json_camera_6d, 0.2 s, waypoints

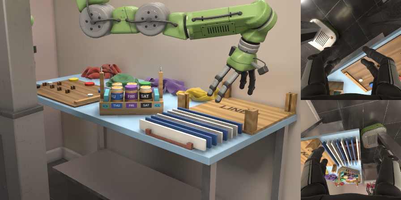R 254 -26 1229, -21 83 52, -80 16 -58, 126, tips 18 -74 147, 18 74 147, -18 74 147, -18 -74 147. L -570 -117 1819, 1 96 28, -11 -27 96, 56, tips 19 36 147, 18 -36 147, -18 -36 147, -18 36 146. Base. Camera 532, 0 -96 -27
{"right": {"position": [0.254, -0.026, 1.229], "rotation": [0.566, 0.539, -0.623, -0.797, 0.165, -0.581], "gripper": 0.126, "thumb": [0.018, -0.074, 0.147], "index": [0.018, 0.074, 0.147], "middle": [-0.018, 0.074, 0.147], "ring": [-0.018, -0.074, 0.147]}, "left": {"position": [-0.570, -0.117, 1.819], "rotation": [-0.994, 0.036, -0.103, -0.109, -0.273, 0.956], "gripper": 0.056, "thumb": [0.019, 0.036, 0.147], "index": [0.018, -0.036, 0.147], "middle": [-0.018, -0.036, 0.147], "ring": [-0.018, 0.036, 0.146]}, "base": [0.000, 0.000, 0.000]}

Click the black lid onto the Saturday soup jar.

{"right": {"position": [0.254, -0.025, 1.228], "rotation": [0.566, 0.539, -0.624, -0.797, 0.165, -0.581], "gripper": 0.126, "thumb": [0.018, -0.074, 0.147], "index": [0.018, 0.074, 0.147], "middle": [-0.018, 0.074, 0.147], "ring": [-0.018, -0.074, 0.147]}, "left": {"position": [-0.670, -0.117, 1.819], "rotation": [-0.992, 0.032, -0.119, -0.123, -0.276, 0.953], "gripper": 0.057, "thumb": [0.019, 0.036, 0.147], "index": [0.018, -0.036, 0.147], "middle": [-0.018, -0.036, 0.147], "ring": [-0.018, 0.036, 0.146]}, "base": [0.000, 0.001, 0.000]}
